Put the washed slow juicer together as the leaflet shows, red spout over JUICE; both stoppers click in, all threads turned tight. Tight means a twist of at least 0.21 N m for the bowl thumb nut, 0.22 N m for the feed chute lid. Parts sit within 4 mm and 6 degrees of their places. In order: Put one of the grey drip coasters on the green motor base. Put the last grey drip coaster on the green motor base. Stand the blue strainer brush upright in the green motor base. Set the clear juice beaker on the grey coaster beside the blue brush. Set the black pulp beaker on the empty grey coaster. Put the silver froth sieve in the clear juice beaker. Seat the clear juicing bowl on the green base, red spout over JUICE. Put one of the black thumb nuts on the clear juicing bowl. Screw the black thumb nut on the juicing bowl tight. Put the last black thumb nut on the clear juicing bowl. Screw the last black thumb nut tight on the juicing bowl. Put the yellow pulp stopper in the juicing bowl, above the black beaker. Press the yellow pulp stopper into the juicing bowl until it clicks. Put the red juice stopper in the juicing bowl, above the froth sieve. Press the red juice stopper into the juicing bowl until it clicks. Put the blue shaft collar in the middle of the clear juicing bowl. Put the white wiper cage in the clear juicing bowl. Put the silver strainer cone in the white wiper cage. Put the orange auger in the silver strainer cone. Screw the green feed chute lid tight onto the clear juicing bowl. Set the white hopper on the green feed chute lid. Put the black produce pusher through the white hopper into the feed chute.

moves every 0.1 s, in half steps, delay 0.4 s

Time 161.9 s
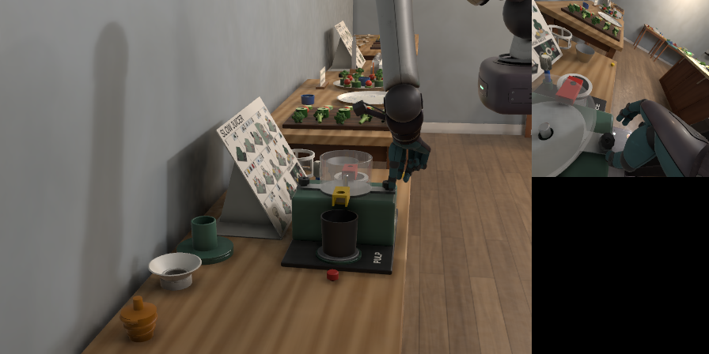C518 R573616596488599507551500586055t515512625i524582625m506582625r490540566l479539560e561481588

R473500521
R477500529t508503500
R479498523
R480498507t506507500
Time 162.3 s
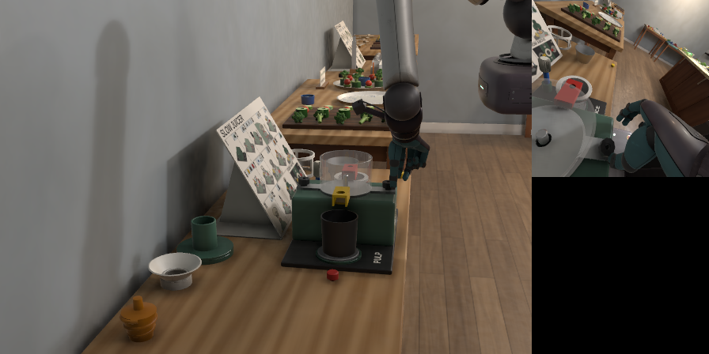C518 R571616597488599507551500586056t510511624i524582625m506582625r490540566l479539560e561480590

R491498476t503507500
R508500452t499502500
R545500461t497499500
R570500488
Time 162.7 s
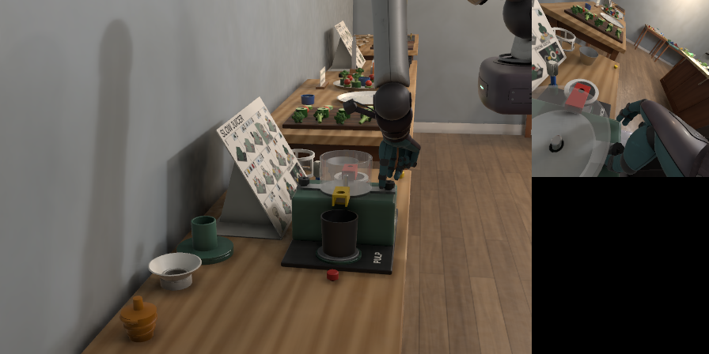C518 R567616600488599507551500586060t516507624i524582625m506582625r490540566l479539560e561480592

R558498514
R527498525
R495498518
R478500507
